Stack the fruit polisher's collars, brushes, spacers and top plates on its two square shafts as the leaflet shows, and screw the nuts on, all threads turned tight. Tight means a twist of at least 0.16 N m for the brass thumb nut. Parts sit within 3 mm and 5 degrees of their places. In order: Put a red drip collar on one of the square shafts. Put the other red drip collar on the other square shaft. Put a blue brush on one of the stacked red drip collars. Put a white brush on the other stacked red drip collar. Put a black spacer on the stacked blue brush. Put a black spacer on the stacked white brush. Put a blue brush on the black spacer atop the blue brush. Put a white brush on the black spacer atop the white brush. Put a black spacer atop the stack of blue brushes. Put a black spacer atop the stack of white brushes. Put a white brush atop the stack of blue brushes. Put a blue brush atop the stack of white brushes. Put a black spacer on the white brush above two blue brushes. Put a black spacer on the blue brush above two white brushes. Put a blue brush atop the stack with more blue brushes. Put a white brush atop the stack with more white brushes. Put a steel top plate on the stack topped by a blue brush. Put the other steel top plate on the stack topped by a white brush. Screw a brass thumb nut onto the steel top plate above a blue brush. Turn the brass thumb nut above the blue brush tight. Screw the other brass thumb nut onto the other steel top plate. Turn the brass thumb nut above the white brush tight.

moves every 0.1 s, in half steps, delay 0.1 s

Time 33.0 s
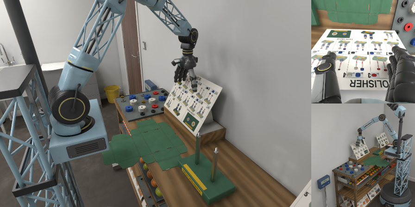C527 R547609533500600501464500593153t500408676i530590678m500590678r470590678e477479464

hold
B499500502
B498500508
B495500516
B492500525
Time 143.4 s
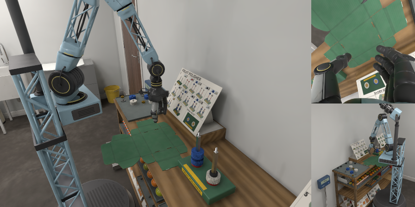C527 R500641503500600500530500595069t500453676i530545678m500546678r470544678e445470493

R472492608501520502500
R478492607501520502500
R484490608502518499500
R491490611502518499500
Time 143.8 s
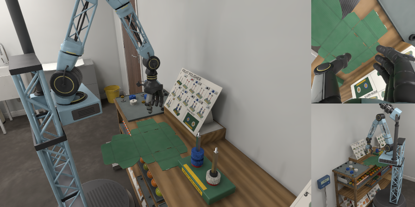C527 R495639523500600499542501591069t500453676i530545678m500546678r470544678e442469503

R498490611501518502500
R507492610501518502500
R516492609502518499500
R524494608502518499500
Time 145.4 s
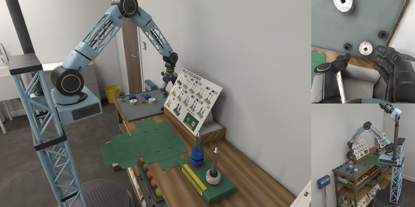C527 R526655597499600499583501555069t500453676i530545678m500546678r470545678e464502550

R506542501502504499500
R502524499
hold
hold
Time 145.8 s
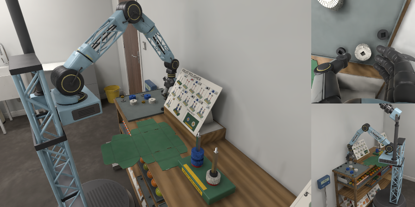C527 R528665598499600500586500552069t500453676i530545678m500546678r470545678e468508553

hold
R498510497
R498518497
R500526496
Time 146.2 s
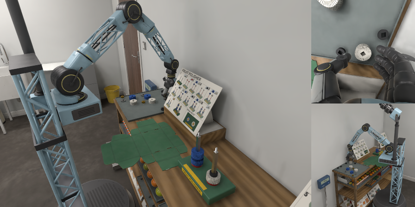C527 R528665598500600500586500552069t500453676i530545678m500546678r470545678e468508553

R502528499
R500524500
R498514501
hold
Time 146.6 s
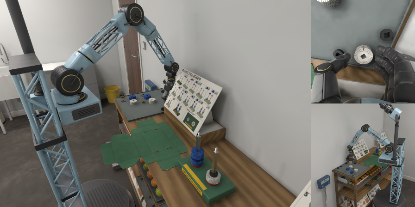C527 R528671598500600500586500552069t500453676i530545678m500546678r470545678e470512555

hold
hold
Rt500504500i500497500m500497500r500496500
Rt500507500i500493500m500493500r500493500
Rt500510500i500490500m500490500r500490500
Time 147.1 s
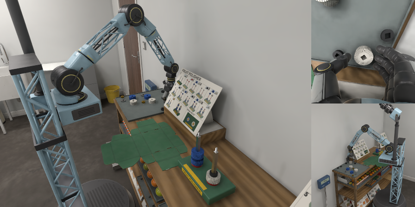C527 R527672598500600500586500552064t500456676i530542678m500543678r470542678e470512555

Rt500505500i500495500m500490500r500495500
Rt500505500i500495500m500495500r500495500
Rt500502500i500499500m500499500r500499500
Rt500506498i500498499m500498499r500498499
Rt500510498i500497499m500496499r500497499
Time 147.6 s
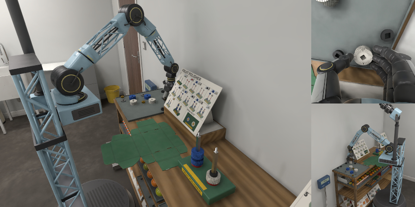C527 R527672598500600500586500552054t500461676i530536678m500538678r470535678e470512555

R500492500m500494499r500496499
R500480500t500509499i500497500m500492499r500496500
R500454500t500508498i500497500m500490498
R499424498i500497500m500488498r500497500
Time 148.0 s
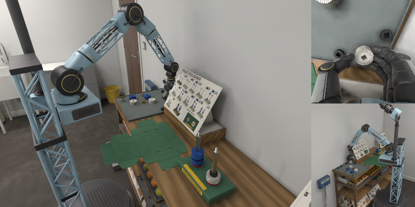C527 R527669598500600500586500552052t500465676i530533677m500540679r470531677e469511554

R502402499t500508498i500497500
R502392499
R500390500
R500390500t500506499i500501500m500490499
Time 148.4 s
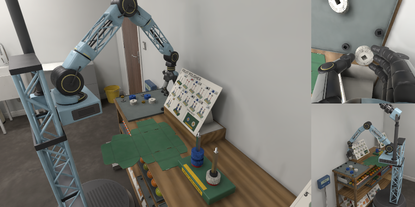C527 R528648597500600501586499552052t500465675i530529677m500540679r470529677e462499549

R493392493498496501500m500491499
R484396482498492501500t500505499r500501500
R472404464500488500500
R460416445500488500500t500504499
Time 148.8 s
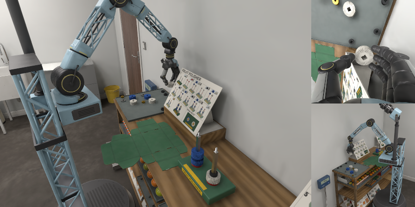C527 R524623594501600501583499556052t500465675i530531677m500540679r470529677e450484538

R454432429498488501500m500489498
R454448418499488503500
R456460409499488503500t500506499
R459470400498488501500t500507499m500489498r500499500
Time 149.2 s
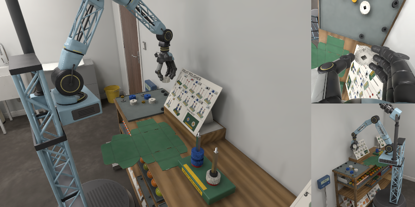C527 R514611577501600501577499563052t500464676i530531677m500539679r470530677e438472525

R464478397498488501500t500508499i500499500
R471484395499488503500
R477488394499488503500t500507499m500490498
R482490390498490501500t500506499m500491498
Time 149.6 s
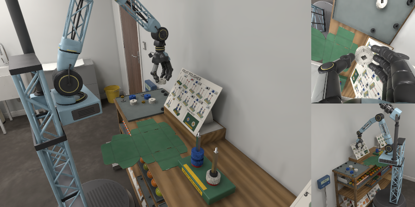C527 R508607555500600501571499570052t500464676i530530677m500539679r470529677e428465512

R488492389498490501500t500505499i500501500r500501500
R492494388498488501500t500504499i500502500m500492498
R498498390498488501500t500503499r500502500
R503498391498488501500m500492499
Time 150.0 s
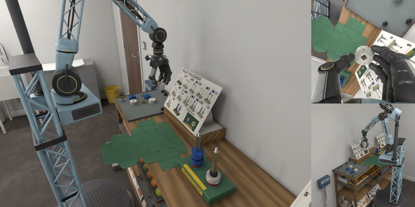C527 R506606534500600501566499575052t500464676i530531677m500539678r470530677e423462505

R508498390498488501500t500506499m500490499r500499500
R512500390498490501500t500509498i500498500m500489498
R516500392498490501500t500510498r500497500
R522500393498488501500
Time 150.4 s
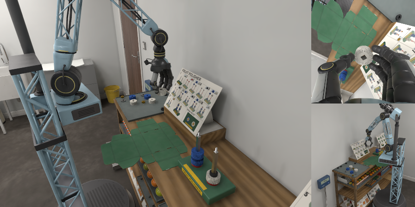C527 R509606508500600501558499581052t500464676i530530677m500539678r470529677e422461497

R524502394498488501500t500508498m500491498r500499500
R528502392499488498500t500506499r500501500
R530502392499490498500t500505499i500501500m500492499r500502500
R533502396497490499500t500503499i500502500
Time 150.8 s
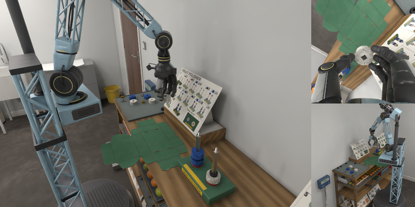C527 R514606488500600501552499586052t500464676i530530677m500539678r470528677e425462493

R537504398498488501500r500502500
R541502397500488500500
R544502398499488498500t500506499i500499500m500490498r500499500
R545502400499488498500t500509499i500498500m500489498
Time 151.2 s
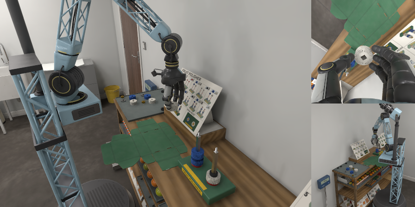C527 R523607463500600501543499590052t500463676i530531677m500539679r470530678e436466485

R547504403499488498500t500510498r500498499
R551504403499490498500
R551504403497490499500t500507498m500491498
R555504405498488501500t500506499i500501501r500501501
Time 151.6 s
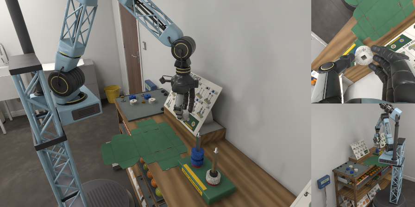C527 R532607445500600501536499593052t500464676i530530677m500539679r470528677e444470479

R556506407500488500500t500504500m500492499r500502501
R559506407499488498500t500504499i500501500
R560508409499488498500t500504499i500501500
R562508412499488498500t500503499r500501500
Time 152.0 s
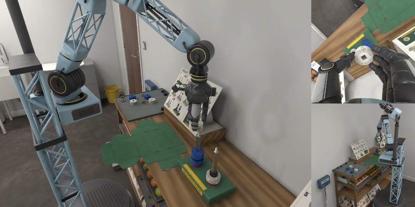C527 R546609422499600501527500596052t500464676i530531678m500539679r470530678e458481466

R561514418499490498500i500501500m500493499
R557516425499492498500t500504499m500492498
R544518446499494498500t500506499m500491498e539542472
R528518470t500507499i500499500r500499500
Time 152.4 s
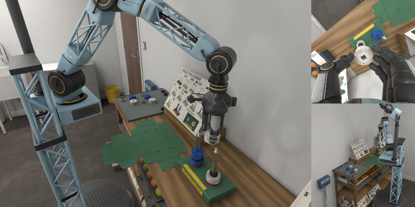C527 R557612408499600501521499598052t500463676i530531678m500538678r470530678e466490458

R513514487t500508499m500491499
hold
R499500498499500498500m500492499
Rt500505499
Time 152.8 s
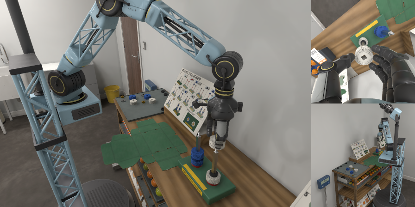C527 R560614405499600500520500598052t500464676i530531678m500539679r470530678e470494456

Rt500503499i500501500m500492498r500501500
Rt500502499i500502500m500493499r500502500
Rm500494499
R500510500499498498500t500504499m500492499
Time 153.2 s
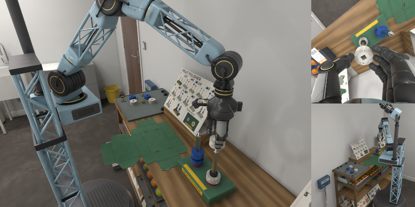C527 R560614405500600500520500598053t500463676i530532678m500539678r470531678e470494456

R500520500t500507499i500499500m500491499r500499500
R499530498t500510498i500497499m500490498r500497499
R499530498502500499500m500490498
R500526500r500498500
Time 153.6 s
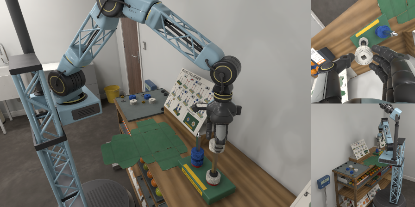C527 R560619405500600500519500598052t500464676i530531677m500539679r470530677e471495455

R500520500t500507498m500491498
R498520501t500506499i500501501r500501501
R498526501t500505499m500492498
R500544500t500504499
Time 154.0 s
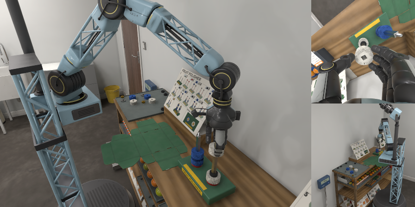C527 R560624405501600500519499598052t500464676i530530677m500539678r470529678e472496454

R500564500t500503499i500501500m500492499r500501500
R500578500
R500582500r500501500
R500574500t500506499m500491499
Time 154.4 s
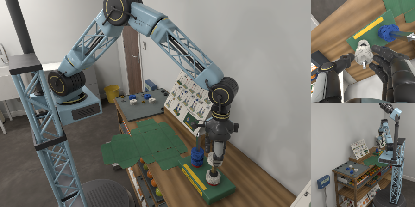C527 R560638405500600501519499598053t500463676i530531678m500539678r470530678e476502452

R498564501t500507499i500499500m500490499r500499500
R498544501m500490498
R500524500
Rm500491499
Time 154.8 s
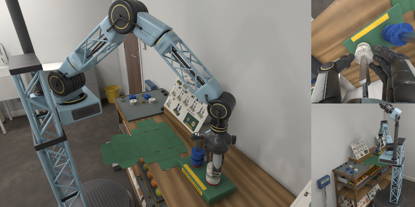C527 R560650405501600501519499598052t500464676i530531678m500539679r470529678e481508449

Rt500505499m500492499r500501500
Ri500501500
Rt500504499m500493498
Rt500503500m500494499
Rt500501500m500498500
Rt500499500m500500501
Rm500501500
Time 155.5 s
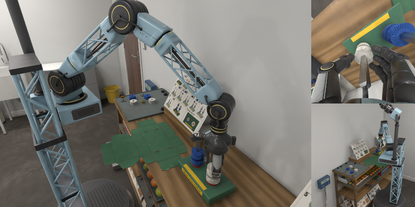C527 R560650405501600500519499598054t500463676i530531678m500540679r470530678e481509449

R500496500t500499500i500501500m500501500r500501500
R500484500t500499500i500502500r500502500
R500466500t500497500i500504500m500503500r500504500
R498436501t500494499i500509500m500506499r500509500
R497410502499500503500t500493499i500510500m500507499r500511500
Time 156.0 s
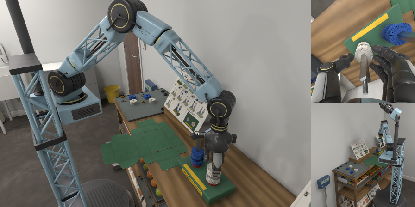C527 R560645405501600500519499598058t500461676i530534678m500542679r470533678e478505450

R492396510m500504499e469450529
R485400521501502502500t500497500m500500499r500505500e463446536
R468418547500506500500m500498500
R449440569500506500500m500497500
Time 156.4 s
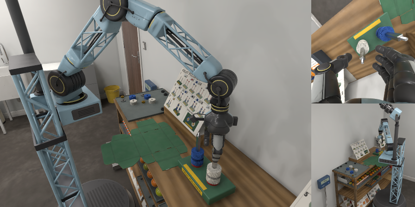C527 R558627407500600500520500598068t500455675i530543678m500547678r470542678e473497455

R438458585501506502500
R437472591501508502500
R439482594501508502500
R440486596501506502500
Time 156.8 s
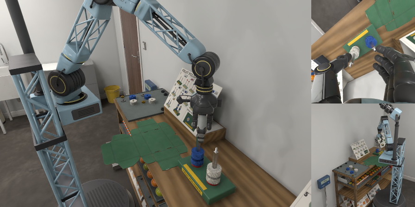C527 R546617423501600500525500597067t500455676i530543678m500544678r470543678e461483466

R440488596501506502500
R441492597501506502500
R445494600501506502500
R448496600501506502500
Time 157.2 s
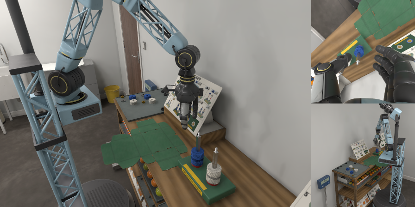C527 R534615444501600500529500596066t500455676i530543678m500544678r470543678e449473476

R448500600499506503500
R451502601501508502500
R452502602501508502500
R455502603501506502500
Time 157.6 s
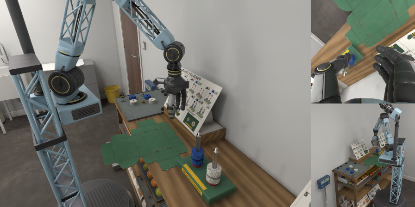C527 R523615465501600500534500594066t500455676i530543678m500544678r470543678e439467485

R457504604501506502500
R460506604501506502500
R460508604501506502500
R464510607500506500500
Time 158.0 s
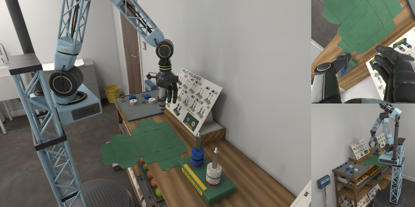C527 R513616487500600500539500592066t500455676i530543678m500544678r470543678e432464493

R467512607500506500500
R470512608503506501500
R474514607503506501500
R478516610501506502500
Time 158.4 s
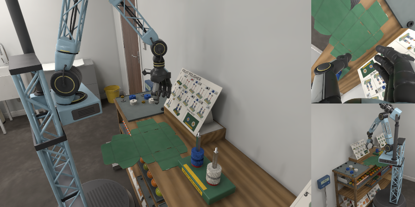C527 R506618510500600500543500590066t500455676i530543678m500544678r470543678e429463500

R483518611500506500500
R487522609502506499500
R488524607502506499500
R494526609501508502500
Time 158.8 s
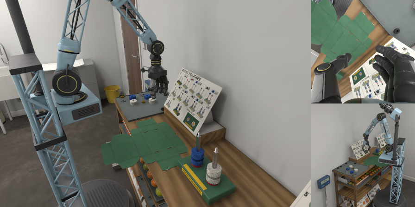C527 R501622536500600500548500588066t500455676i530543678m500544678r470543678e432466511

R501532609501508502500
R506538605502506499500
R511542602502506499500
R516548599502506499500
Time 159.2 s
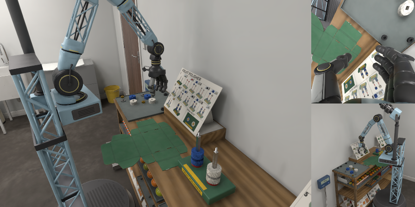C527 R501629556499600499552501585066t500455676i530543678m500544678r470543678e438470521

R524560592502506499500e543550574
R527570583502506499500
R527582568502506499500
R526590552502506499500
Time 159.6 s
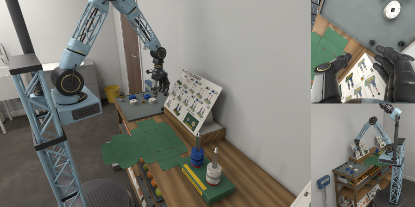C527 R506643578499600499557501582066t500455676i530543678m500544678r470543678e450484540

R522588534502506499500
R515578519
R507560507503502498500
R503542501
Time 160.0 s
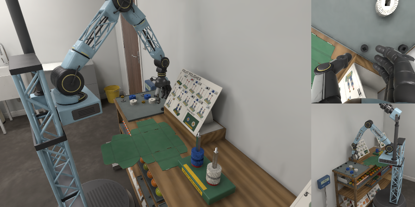C527 R510661585499600499560501580066t500455676i530543678m500544678r470543678e459496549

R502520499
R500506500
hold
hold
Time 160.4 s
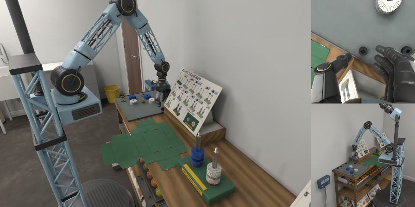C527 R510665585499600500560500580066t500455676i530543678m500544678r470543678e461498549

hold
hold
R501508497t500503500i500497500m500497500r500497500
R501516497t500507500i500493500m500493500r500493500
R502522499t500505500i500490500m500490500r500495500
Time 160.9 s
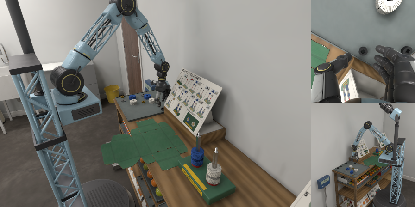C527 R510666585500600500560500580064t500456676i530542678m500543678r470542678e461499549

R500522500t500505500i500495500m500495500r500495500
R499524498t500505500i500496500m500495500r500495500
R500524500t500505500
R500524500t500502500m500498500r500499500
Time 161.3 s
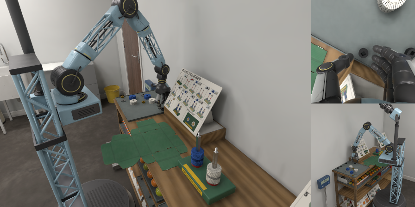C527 R510671585500600500560500580050t500462676i530535678m500535678r470535678e464502551

R500522500t500501500r500499500
R500518500t500502500m500499500
R500512500t500506499i500498500m500497500r500497500
R500506500t500501500i500499500m500499500r500499500
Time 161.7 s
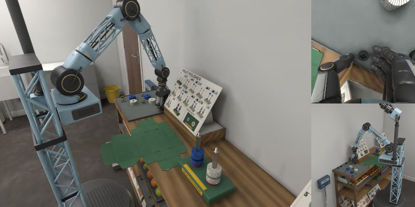C527 R510675585499600500560500580046t500464676i530534678m500534678r470534678e466505552

hold
hold
Rt500503500i500497500m500497500r500497500
Rt500507500i500494500m500493500r500493500
Rt500510500i500491500m500490500r500490500
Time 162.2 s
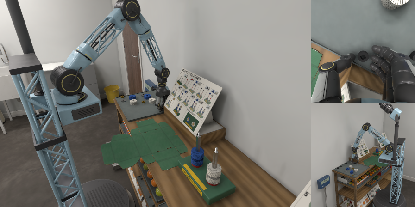C527 R510676585500600501560500580039t500468676i530530678m500530678r470530678e466505552

Rt500501500i500500501m500499500r500499500
Rt500505499i500498500m500498500r500498500
Rt500508498i500497499m500496499r500498499
R500500500t500510497i500495499m500495499r500495499
